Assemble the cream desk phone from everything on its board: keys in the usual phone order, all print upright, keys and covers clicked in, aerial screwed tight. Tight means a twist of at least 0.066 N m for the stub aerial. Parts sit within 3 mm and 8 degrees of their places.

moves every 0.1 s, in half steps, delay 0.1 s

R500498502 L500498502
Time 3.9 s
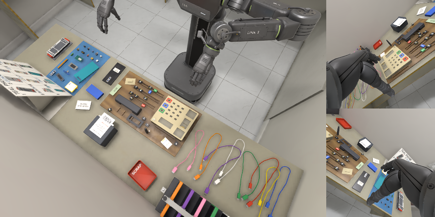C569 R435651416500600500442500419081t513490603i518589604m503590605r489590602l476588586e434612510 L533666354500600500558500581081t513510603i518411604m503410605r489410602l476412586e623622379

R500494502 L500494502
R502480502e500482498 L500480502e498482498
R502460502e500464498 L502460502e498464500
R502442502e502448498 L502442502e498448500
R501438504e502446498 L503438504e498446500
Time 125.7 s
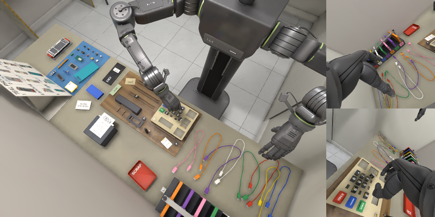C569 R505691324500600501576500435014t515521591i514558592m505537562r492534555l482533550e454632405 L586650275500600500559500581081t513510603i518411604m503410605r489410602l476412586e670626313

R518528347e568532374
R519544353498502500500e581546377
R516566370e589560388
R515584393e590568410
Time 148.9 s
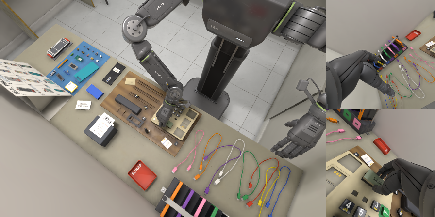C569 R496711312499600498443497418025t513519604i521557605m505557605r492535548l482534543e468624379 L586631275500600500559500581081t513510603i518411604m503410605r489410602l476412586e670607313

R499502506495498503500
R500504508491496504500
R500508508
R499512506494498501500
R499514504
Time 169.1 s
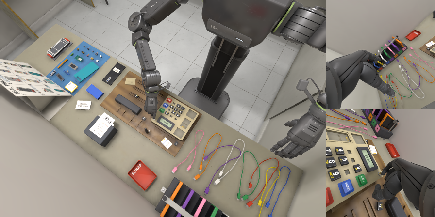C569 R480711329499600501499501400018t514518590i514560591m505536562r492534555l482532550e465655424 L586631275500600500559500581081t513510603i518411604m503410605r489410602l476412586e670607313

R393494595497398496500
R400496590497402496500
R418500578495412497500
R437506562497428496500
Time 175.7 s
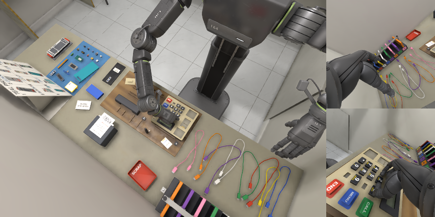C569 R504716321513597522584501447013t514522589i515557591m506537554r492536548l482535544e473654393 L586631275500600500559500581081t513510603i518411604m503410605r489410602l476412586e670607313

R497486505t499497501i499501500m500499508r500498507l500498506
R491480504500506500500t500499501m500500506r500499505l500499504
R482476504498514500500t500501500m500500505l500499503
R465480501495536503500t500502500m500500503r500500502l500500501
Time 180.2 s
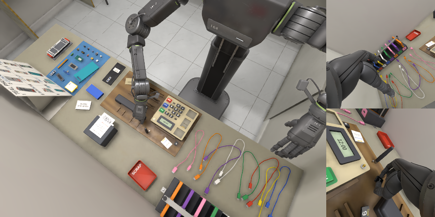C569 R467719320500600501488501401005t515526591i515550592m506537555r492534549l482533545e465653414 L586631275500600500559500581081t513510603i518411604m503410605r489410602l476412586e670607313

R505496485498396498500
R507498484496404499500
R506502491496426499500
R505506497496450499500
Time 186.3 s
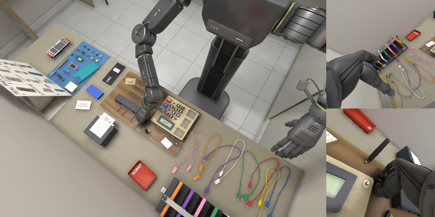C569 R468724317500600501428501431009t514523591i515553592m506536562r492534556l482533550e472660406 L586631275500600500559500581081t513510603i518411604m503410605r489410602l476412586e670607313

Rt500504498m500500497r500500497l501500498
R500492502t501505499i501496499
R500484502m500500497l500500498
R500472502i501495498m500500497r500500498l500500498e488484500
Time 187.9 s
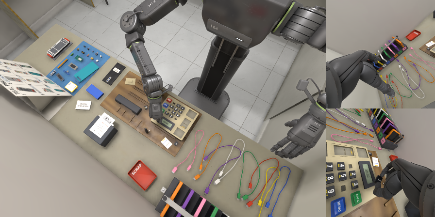C569 R491705318499600501517501401009t515523591i515553592m506537554r492535548l482535544e461646409 L586631275500600500559500581081t513510603i518411604m503410605r489410602l476412586e670607313

R597510503500396498500
R582520502500406498500
R566528501500420498500
R541532502499442496500
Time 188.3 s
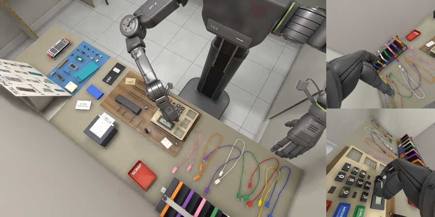C569 R506707317498600501568502426009t515523591i515553592m506537554r492535548l482535544e463643401 L586631275500600500559500581081t513510603i518411604m503410605r489410602l476412586e670607313

R523528503500462498500
R509518504498480498500
hold
hold
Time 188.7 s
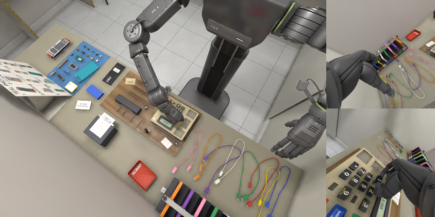C569 R510712317500600500582500443009t515523591i515553592m506537554r492535548l482535544e466646396 L586631275500600500559500581081t513510603i518411604m503410605r489410602l476412586e670607313

R498500502
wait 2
R498508502502502500500
R496516503502504500500
R496518503
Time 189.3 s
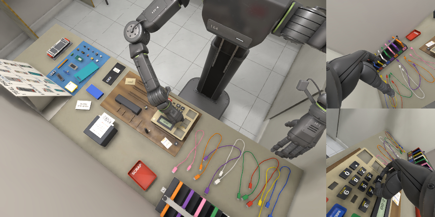C569 R510712317500600500582500443009t515523591i515553592m506537554r492535548l482535544e467647396 L586631275500600500559500581081t513510603i518411604m503410605r489410602l476412586e670607313

R498516502t501505497i501496499r500501500
R500510502
R500506502t500504498i500497499
Rt500501500i500499499
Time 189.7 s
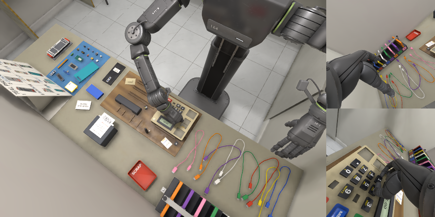C569 R509715317500600501581501442009t515524591i515553592m506537554r492535548l482535544e468648396 L586631275500600500559500581081t513510603i518411604m503410605r489410602l476412586e670607313

R500502502t500499501i500500499r500499500
Rt500498501i500501500
Rt500497500i500502500
Rt500496500i500503500
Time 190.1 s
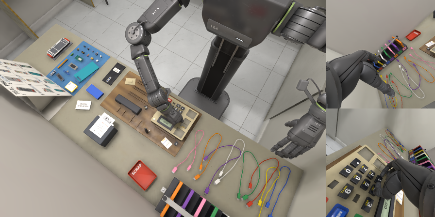C569 R509715317500600501581501442010t515523591i515554592m506537554r492535548l482535544e468648395 L586631275500600500559500581081t513510603i518411604m503410605r489410602l476412586e670607313

Rt499495501i499503500
hold
R498498502t500496501i500501500
R498494502
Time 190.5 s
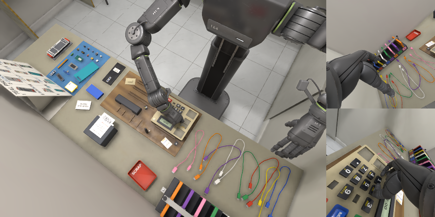C569 R509715317500600501581501442015t514519591i514557592m506537554r492535548l482535544e468648395 L586631275500600500559500581081t513510603i518411604m503410605r489410602l476412586e670607313

R498488500
R500480492
R499476478500502500500t500503500i500501500m500499503r500500502l500499502
R501480445500506500500t500504499m500500505r500498503l500499503
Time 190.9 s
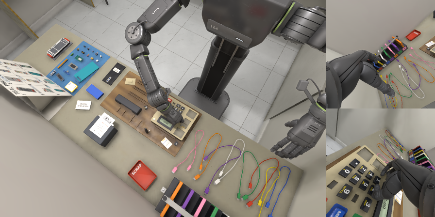C569 R509714317500600501581501442018t514517591i515557592m506537554r492535548l482535544e468647395 L586631275500600500559500581081t513510603i518411604m503410605r489410602l476412586e670607313

R500488412500508500500m500499506r500499505l501498504
R503494383500510500500i499500500m500500505
R503498375498512500500r500501503l501499502
R504504389498512500500r500500502
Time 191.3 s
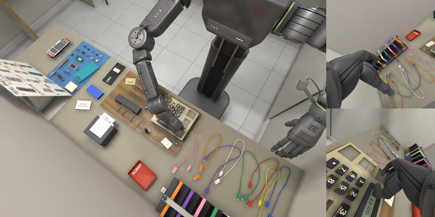C569 R509712307500600501580501440014t515520591i515558592m506536560r492533553l482533547e474647385 L586631275500600500559500581081t513510603i518411604m503410605r489410602l476412586e670607313

R503508414498510500500l500500501
R501514445l500500501
R499516467498504500500l500500501
R499512486
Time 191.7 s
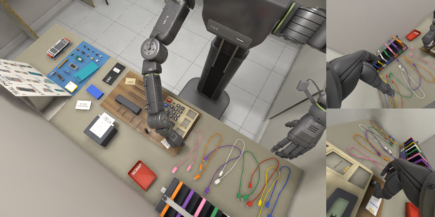C569 R509713288501600501576500435014t514521590i514558592m506537562r492533555l482533549e488647371 L586631275500600500559500581081t513510603i518411604m503410605r489410602l476412586e670607313

hold
hold
hold
hold
R501516504
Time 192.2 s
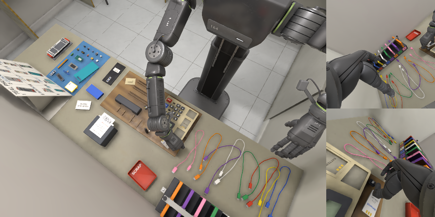C569 R509715285500600501575500434014t514521590i514558592m506537562r492533555l482533550e491647369 L586631275500600500559500581081t513510603i518411604m503410605r489410602l476412586e670607313

R501534504498500500500
R503542504
R501540504
R501528504
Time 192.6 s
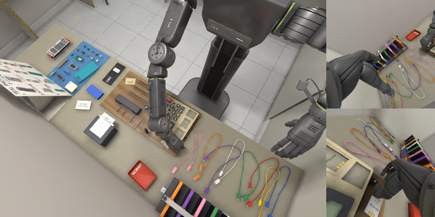C569 R509718285500600500575500434014t514521590i514558592m506537562r492533555l482533550e495648368 L586631275500600500559500581081t513510603i518411604m503410605r489410602l476412586e670607313

R501518506t500503500i500497500
R501510506t500505500i501495500
Ri501495500
Ri501495500
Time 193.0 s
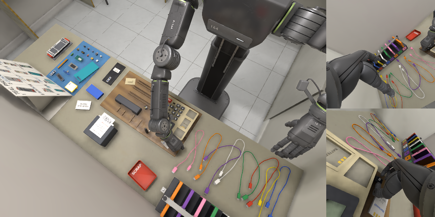C569 R509723285500600500575500434010t514523590i514555592m506537562r492533555l482533550e499649366 L586631275500600500559500581081t513510603i518411604m503410605r489410602l476412586e670607313

Ri500495500
Rt500502500i500495500
Rt500499499i500499499
Rt500502498i500497497m500500498r500501498l500501499
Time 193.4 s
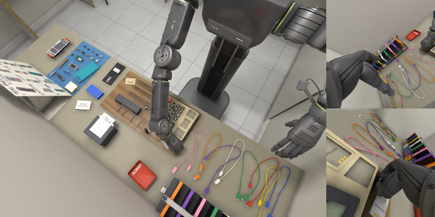C569 R510724285500600500575500434006t514525591i515550592m506537562r492533555l482533550e500649366 L586631275500600500559500581081t513510603i518411604m503410605r489410602l476412586e670607313

R499496504m500500497r500500497l500500498
R499490504t501504499i501496499
R499480504m500500497r500500498l501500498
R499464504r500500498l501500498
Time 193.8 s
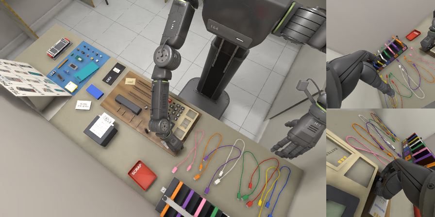C569 R509723285500600500575500434005t515526590i515550591m506537559r492533553l482533548e500649366 L586631275500600500559500581081t513510603i518411604m503410605r489410602l476412586e670607313

R501448504500502500500t500504498i501495498m500500497r500500498e448482517
R500428510500506500500t500505498r500500498l500500498
R499418523500512500500
R496434552500534500500m500501498r499501499l500501499
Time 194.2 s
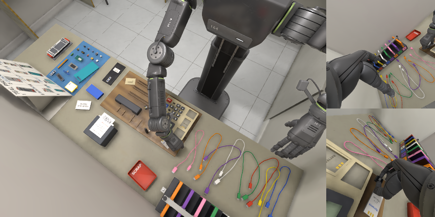C569 R509716285500600500574500433005t515526590i516550592m506537556r492533550l483533546e491647369 L586631275500600500559500581081t513510603i518411604m503410605r489410602l476412586e670607313

R496458582500556500500
R497482615502578498500e395498615
R501492635499590496500r500501499l500501499e420526629
R501494645499602496500
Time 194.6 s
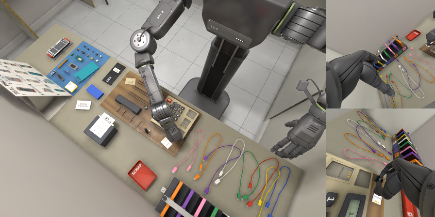C569 R508708296498600501554502416006t515526590i516550592m506538554r491534549l482534545e473643383 L586631275500600500559500581081t513510603i518411604m503410605r489410602l476412586e670607313

R500494647498610498500
R495494646496614499500e492562618
R492496642496612501500e504554599
R491498616496592501500
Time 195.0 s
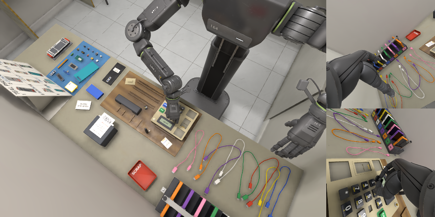C569 R509708320500600501498501400006t515526590i516550592m506538554r492535549l482535544e466652405 L586631275500600500559500581081t513510603i518411604m503410605r489410602l476412586e670607313

R495504585500566500500
R503508555500544500500e504508511
R505512542502534500500e472444451
R501516533502528500500e460412424
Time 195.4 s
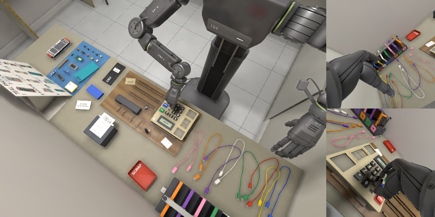C569 R508708336500600499456499410006t515526590i516550592m506538554r492535549l482535544e468658415 L586631275500600500559500581081t513510603i518411604m503410605r489410602l476412586e670607313

R491522524502522502500e468416425
R489520515502514502500e486448450
hold
hold
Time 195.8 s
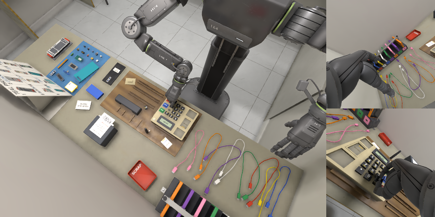C569 R508711340500600499445499417006t515526590i516550592m506538554r492535549l482535544e463646404 L586631275500600500559500581081t513510603i518411604m503410605r489410602l476412586e670607313

hold
hold
hold
R500508502500502500500
R500516502
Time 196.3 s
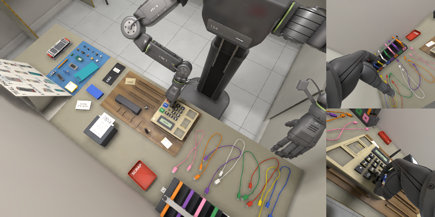C569 R508712341500600500443500418006t515526590i516550592m506538554r492535549l482535544e463645403 L586631275500600500559500581081t513510603i518411604m503410605r489410602l476412586e670607313

R498520502
R498516502
R498512502
Rt500503499i500496498
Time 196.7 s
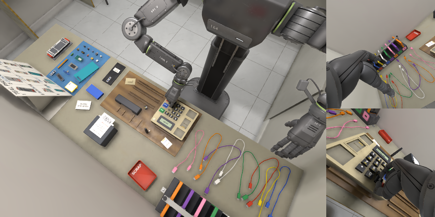C569 R508714341500600500443500418006t515526590i516550592m506538554r492535549l482535544e463646403 L586631275500600500559500581081t513510603i518411604m503410605r489410602l476412586e670607313

Rt500501500i500499500
Rt500499500i500501500
Ri500502500
R500500502t500498500i500503500
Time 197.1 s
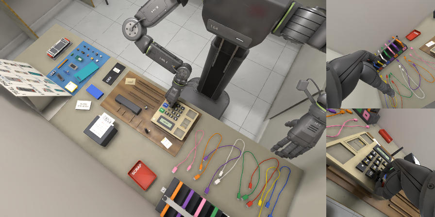C569 R508715341500600500443500418006t515525590i515550592m506538554r492535549l482535544e464647403 L586631275500600500559500581081t513510603i518411604m503410605r489410602l476412586e670607313

Rt500496500i500505500m500500501r500500501l500500501
Rt500497500i500505500
Rt500499500i500506501
R498498502i499506501
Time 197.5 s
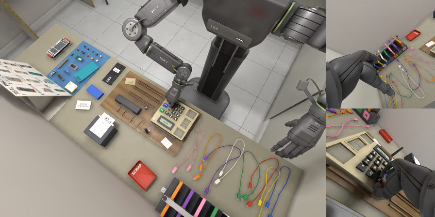C569 R508715341500600500443500418010t515522590i516552591m506538555r492535549l482535544e464647403 L586631275500600500559500581081t513510603i518411604m503410605r489410602l476412586e670607313

R498494500t500501500
R496488501t500498500i499509501m500499501r500500501
R490480500500498500500t499496500i498512501m500499504r500499502l500500501
R479474498502492502500m500500505r500499504
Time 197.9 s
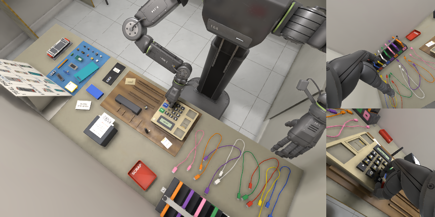C569 R508715341500600500443500418012t515522590i515555591m506537555r492535550l482535545e463647403 L586631275500600500559500581081t513510603i518411604m503410605r489410602l476412586e670607313

R458480496503474505500i499501500m500500505r500499504l501498503
R434488495504452509500i500497500r500500503e462438532
R403494493505430513500i500496500m499500502l500499502e455420548
R382496492506414517500r500500501l500500502e456410554
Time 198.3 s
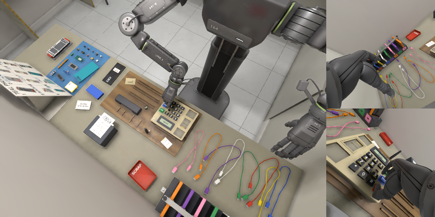C569 R504712340498600501450500414020t514518590i514563592m506537561r492534554l482533547e460641406 L586631275500600500559500581081t513510603i518411604m503410605r489410602l476412586e670607313

R374498491504408520500r500500501e463410548
R376500493502410518500e474418532
R396504493499424516500e484434511
R419506494497440513500e492454500
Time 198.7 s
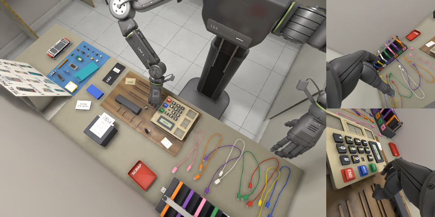C569 R482712338486599501501501400018t514518590i514561592m505537562r492534555l482533550e453626414 L586631275500600500559500581081t513510603i518411604m503410605r489410602l476412586e670607313

R446512497496456509500e498472488
R467514501497470505500
R484512501498482502500
hold
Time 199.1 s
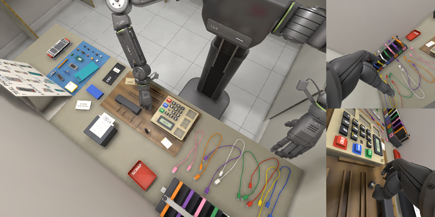C569 R471714337481598494531500405018t514518590i514561592m505537562r492534555l482533550e452620414 L586631275500600500559500581081t513510603i518411604m503410605r489410602l476412586e670607313

hold
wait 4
R502500502
hold
hold
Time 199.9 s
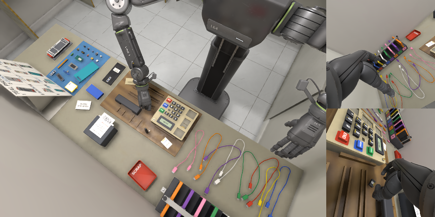C569 R470715337480598493534500406018t514518590i514561592m505537562r492534555l482533550e452620413 L586631275500600500559500581081t513510603i518411604m503410605r489410602l476412586e670607313

hold
R498518500
R494534499
R492542500498502500500
R492538502
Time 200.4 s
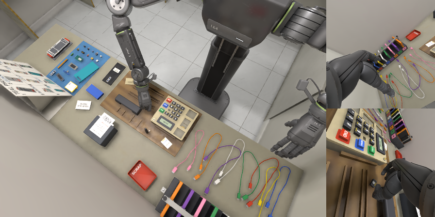C569 R470716337481598493534500406018t514518590i514561592m505537562r492534555l482533550e453622412 L586631275500600500559500581081t513510603i518411604m503410605r489410602l476412586e670607313

R496528501
R496520501t500502500i500497500
Rt501505500i501495500
Ri501495500
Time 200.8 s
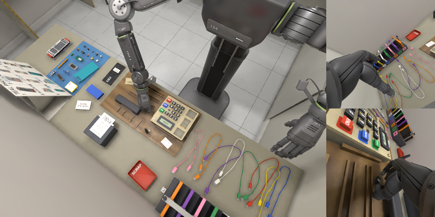C569 R468723337480598493533500406018t514518590i514560592m505537562r492534555l482533550e454627412 L586631275500600500559500581081t513510603i518411604m503410605r489410602l476412586e670607313

Ri501495500
Rt500502500i500495500
Ri500495500
Rt500499500i500499499
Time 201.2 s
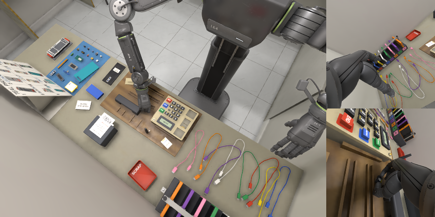C569 R468723337480598493533500406010t514523590i515554592m505537562r492534555l482533550e454628412 L586631275500600500559500581081t513510603i518411604m503410605r489410602l476412586e670607313

Rt500501499i501497498r500500499
Rt500503499i501496498m501500497r500500497l500500498
R500494502i500497499
R500486502t500504499i500495499
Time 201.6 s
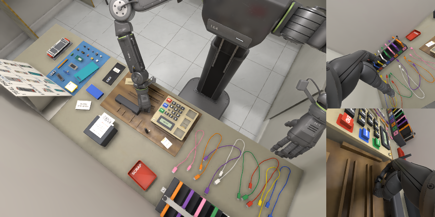C569 R468723337480598493533500406009t514523590i515553591m505537561r492534554l482533549e454628412 L586631275500600500559500581081t513510603i518411604m503410605r489410602l476412586e670607313

R502476502500504500500m500500497r500500498l501500498
R502468502500514500500t501504498r500500498
R506462501500534500500i501495498m500500497r500500498l501500498
R512460500500558500500e500512518
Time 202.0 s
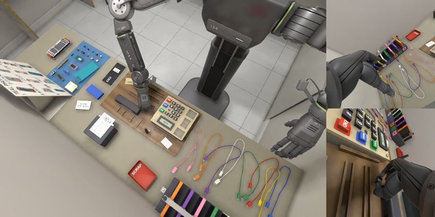C569 R468720337480598493531500405009t514523591i515552592m506537557r492534551l483533547e453626413 L586631275500600500559500581081t513510603i518411604m503410605r489410602l476412586e670607313

R524458497500580500500t500504498m500500498r500501498l500501498e505526505
R534458495500596502500e512536481
R543462491500606502500e521542453
R549468490500610500500e531548430
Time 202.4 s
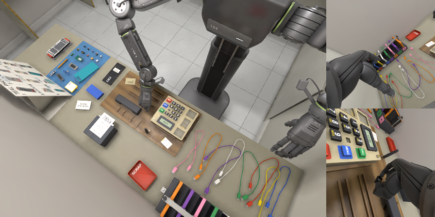C569 R471714336479598502492500400009t515523591i515552592m506537555r492534549l482534544e454629415 L586631275500600500559500581081t513510603i518411604m503410605r489410602l476412586e670607313

R553476491500604500500r499501499l500501499e536530407
R558484492500596500500e542464359
R556488493500594500500e564396313
R549488492501600504500e594372299
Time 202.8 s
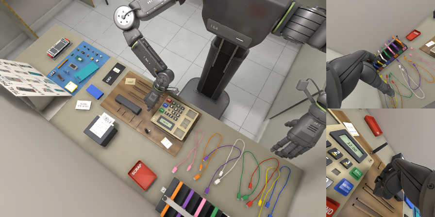C569 R480710335485598513437501422009t515523591i515552592m506537555r491535548l482535544e458633401 L586631275500600500559500581081t513510603i518411604m503410605r489410602l476412586e670607313

R543486491503608505500e616386321
R545486493503614505500e622418359
R551490492501614504500e618452390
R556496493500614502500e604474419
